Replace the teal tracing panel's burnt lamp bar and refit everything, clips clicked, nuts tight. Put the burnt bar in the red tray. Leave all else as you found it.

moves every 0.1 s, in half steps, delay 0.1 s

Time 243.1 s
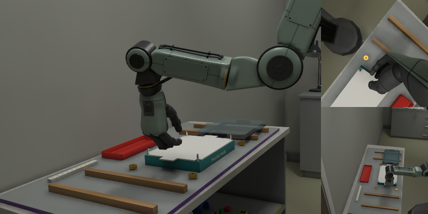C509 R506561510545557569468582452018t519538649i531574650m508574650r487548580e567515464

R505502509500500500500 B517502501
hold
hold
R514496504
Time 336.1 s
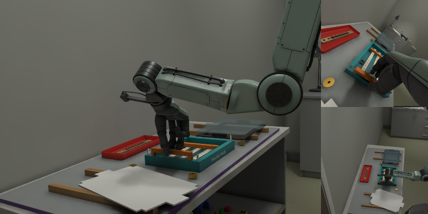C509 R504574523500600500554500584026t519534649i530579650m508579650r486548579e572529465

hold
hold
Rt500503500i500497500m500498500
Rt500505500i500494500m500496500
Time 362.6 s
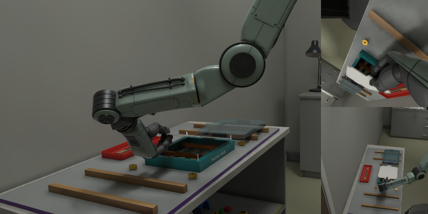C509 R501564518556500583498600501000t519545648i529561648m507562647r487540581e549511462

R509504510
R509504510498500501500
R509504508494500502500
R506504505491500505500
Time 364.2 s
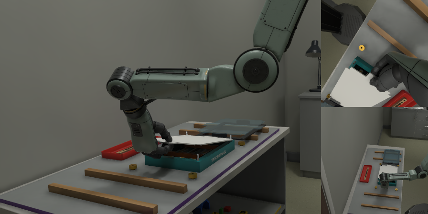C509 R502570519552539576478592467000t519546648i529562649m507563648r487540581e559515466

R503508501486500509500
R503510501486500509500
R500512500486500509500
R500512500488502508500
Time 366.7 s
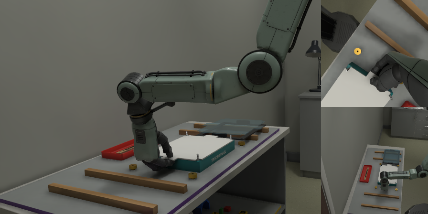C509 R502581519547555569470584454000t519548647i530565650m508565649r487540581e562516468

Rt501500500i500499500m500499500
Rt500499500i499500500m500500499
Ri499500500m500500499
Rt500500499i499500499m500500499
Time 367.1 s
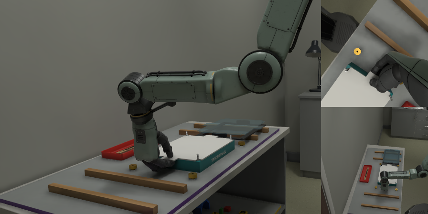C509 R502581519546556569469583453003t519545647i530568651m508567650r487540581e562516468

Ri500500499m500501500
Rt500496500i500504499m500504500
Rt500494501i500507499m500507500r500504500
Rt501493502i501506500m500505500r500506499
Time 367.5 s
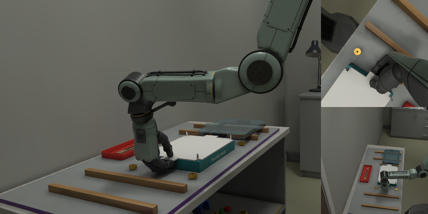C509 R502581519546557568468582453008t519543647i530570650m508570649r487540581e562516468

Rt501496501i501502500r500506499
Rt500499501i501500501r500504500
hold
R496500493
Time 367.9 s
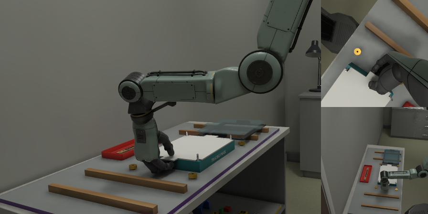C509 R502581519546557568468582452017t520538648i531574650m508574649r487547580e562516468

R486500477r500501500
R482488468
R482466470
R488444483499508504500
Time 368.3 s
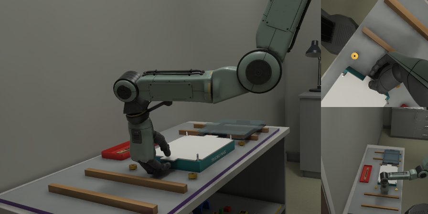C509 R499579513546557568469582453017t519538649i531574650m508574649r487548580e561516467

R497430499499520509500
R507436517500536515500
R514456531502552520500
R518474538500562521500
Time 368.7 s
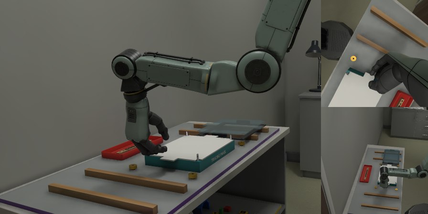C509 R499566513553561558452579461016t519538649i531574650m508574649r487548580e561515467

R518482538500564521500
R516488539500564519500
R515492539497564518500
R513496542497566516500
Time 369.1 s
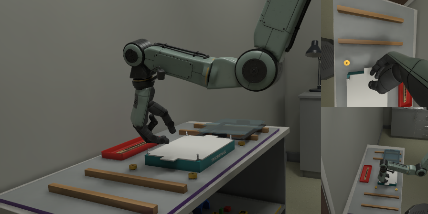C509 R502562520564571529428569490016t519538649i531574650m508574649r487548580e562515472

R513500542496566514500
R513500542495564512500
R513498542495564512500
R514500544495566512500
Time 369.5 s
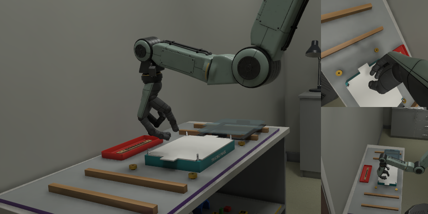C509 R505562527562578493426562526016t519538649i531574650m508574649r487548580e562514479

R513502546495566512500
R513500548495564512500
R514500550495564512500
R516502552495566512500
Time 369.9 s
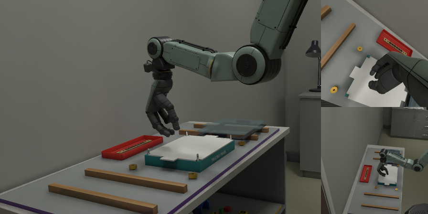C509 R506562536543582462442558557016t519538649i531574650m508574649r487548580e564512485

R516502552495566512500
R519502553495566512500
R519502555495564512500
R522502556493564513500
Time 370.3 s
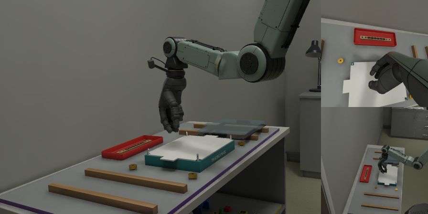C509 R509562547511582444472557577016t519538649i531574650m508574649r487548580e567512490

R522502556493566513500
R524504557493566511500
R526504555493564511500
R525504553493564511500
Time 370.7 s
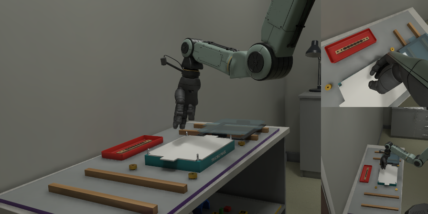C509 R514562561474577442506561579016t519538649i531574650m508574649r487548580e572512494

R529504552491566511500
R534504556491566511500
R545504561489564512500
R551502563488564514500
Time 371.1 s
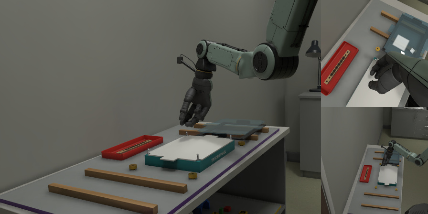C509 R520562574442570458536568563016t519538649i531574650m508574649r487548580e577512496

R555502562488564514500
R558502559487564512500
R560498557487564512500
R562496552488564514500
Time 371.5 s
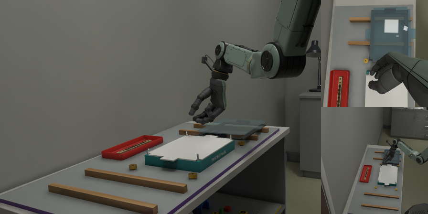C509 R532561590420559486552579533016t519538649i531574650m508574649r487548580e583512499

R568496550486564515500
R572494549486562517500
R574490550486562517500
R566490542486554515500
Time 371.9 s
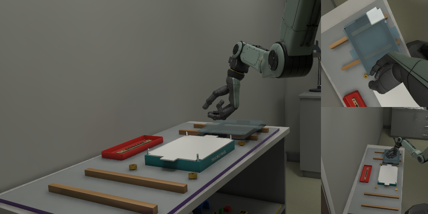C509 R548559603415548521549587499016t519538649i531574650m508574649r487548580e589511500

R549492529489542512500
R528496516494526506500
R510500505
hold
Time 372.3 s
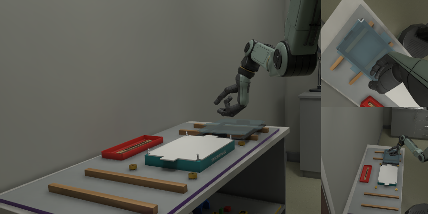C509 R558557610419544540539590480016t519538649i531574650m508574649r487548580e592511502

hold
hold
hold
hold
R494502495
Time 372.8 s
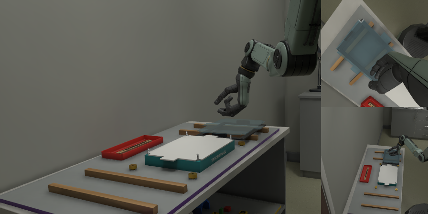C509 R558557610420544540539590480016t519538649i531574650m508574649r487548580e592511502

R492502494
hold
hold
R497500499
B496500500
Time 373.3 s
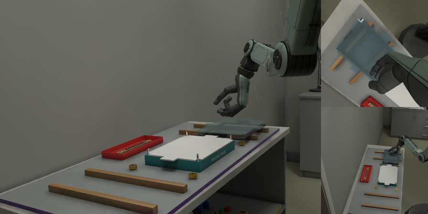C509 R557557609420544540539590480016t519538649i531574650m508574649r487548580e592511501

B487500500
B474500500
B463500500
B454500499
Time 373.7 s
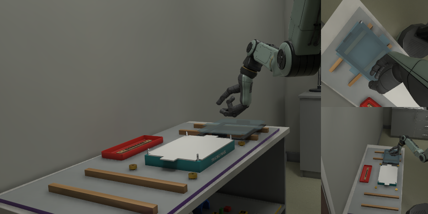C509 R561558608420545540540590480016t519538649i531574650m508574649r487548580e598511500

B449500499
B447500499
B449500500
B454500500
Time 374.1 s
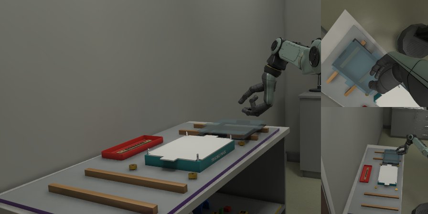C509 R584558604420544540539590480016t519538649i531574650m508574649r487548580e619511496

B461500500
B472500500
B485500500
hold
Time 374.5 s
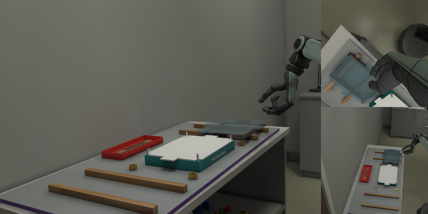C509 R601556599419544540539590481016t519538649i531574650m508574649r487548580e636511492

hold
hold
hold
hold
